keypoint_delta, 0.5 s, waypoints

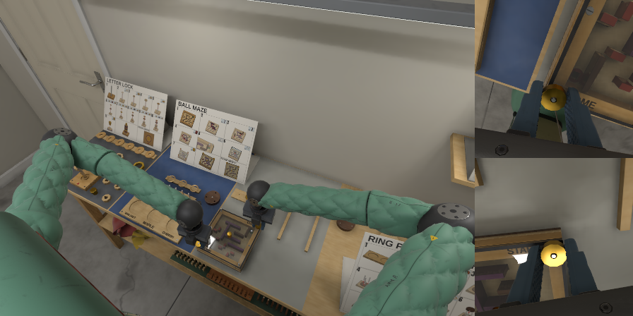R 49 938 521, 0 100 0, 94 0 -35, 24. L -177 939 451, 0 100 0, 95 0 -32, 24. Base. Camera 989, -3 73 69, 100 4 0

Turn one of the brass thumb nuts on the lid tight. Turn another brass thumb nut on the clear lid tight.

R501500500539501503460501495 L499500501461501492539501504 B500500500
